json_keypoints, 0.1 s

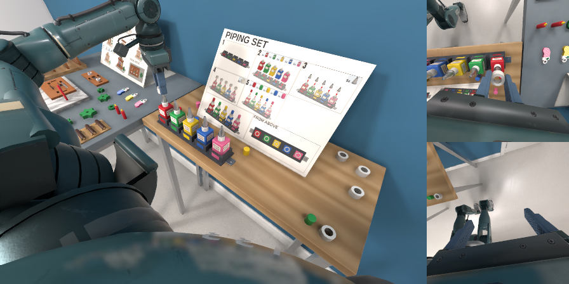R 287 -326 242, 0 0 -100, 0 -100 0, 110. L 374 529 137, 0 1 -100, 30 95 1, 28. Base. Camera 89 54 433, 52 47 -72, 67 -75 0
{"right": {"points": [286.7, -326.3, 362.0, 287.1, -261.3, 242.0, 287.3, -391.3, 242.0]}, "left": {"points": [374.6, 527.9, 256.9, 381.5, 551.6, 137.1, 367.3, 506.0, 136.7]}, "base": [0.0, 0.0, 0.000]}

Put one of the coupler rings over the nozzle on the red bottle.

{"right": {"points": [286.9, -326.3, 361.9, 287.3, -261.3, 241.9, 287.4, -391.3, 241.9]}, "left": {"points": [375.4, 528.8, 233.9, 381.3, 548.2, 113.8, 368.9, 508.2, 114.0]}, "base": [0.0, 0.1, 0.000]}
